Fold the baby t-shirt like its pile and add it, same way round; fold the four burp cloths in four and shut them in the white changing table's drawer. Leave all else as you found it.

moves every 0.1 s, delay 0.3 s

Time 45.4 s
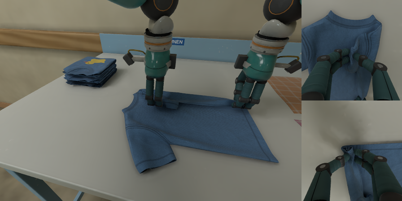C535 R563556331502600508477508403013t500484645i512515646m488515647e595483261 L504555332502600508524492597012t500515645i512486646m488486646e438471305 E514535

R499500497t500497500i500504500m500504500 L500500498t500505500i500495500m500495500
R499501497t500497500m500504500 L500500497t500503500
R499500497t500496500i500504500m500504500 L499500497t500505500i500494500m500494500
R499499497t500497500 L499499497i500496500
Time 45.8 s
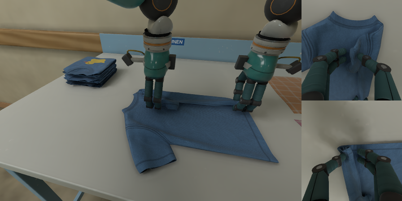C535 R563556330502600508477508403028t500477646i512522647m488522647e596483260 L504555331502600508524492597026t500522646i512479647m488479647e437470305 E514535

R500495497 L499495498
R500491497 L499491498
R499488496 L500488497
R498487494 L499486496
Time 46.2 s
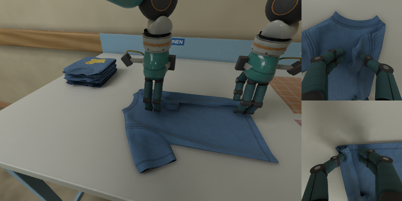C535 R563556329502600508477508403035t500473646i512526647m488526647e597483260 L504555330502600508524492597037t500528646i512474647m488474647e436470305 E514535

R498484491498500500500 L498484493498500500500
R498481489497500501500 L498483491497500501500
R497480485496500501500 L497481488496500501500
R497478481496500501500e510485495 L496479485496500501500
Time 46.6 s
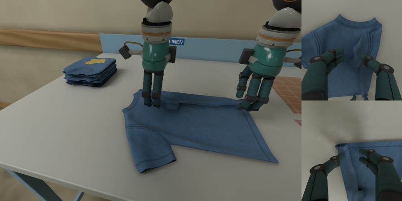C535 R562551326502600508477508403036t500473646i512526647m488526647e599481259 L503549328502600508524492597038t500528646i512473647m488473647e435467305 E514535

R496476478496500501500 L495477482496500501500
R496476477496500501500 L495478481497500501500
R498485485 L497486488
R500495495
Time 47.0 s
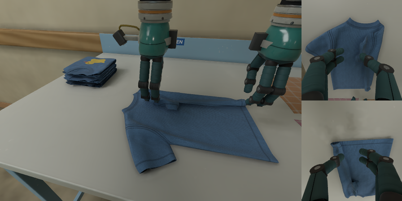C535 R561541319501600503477503403036t500473646i512526647m488526647e603476257 L502541322501600502524498597038t500528646i512473647m488473647e432463305 E514535

R500500500
hold
R499500498t500505500i500495500m500495500 L500501497t500495500i500505500m500505500
R496505484t500506500m500494500 L498505482t500494500i500506500m500506500
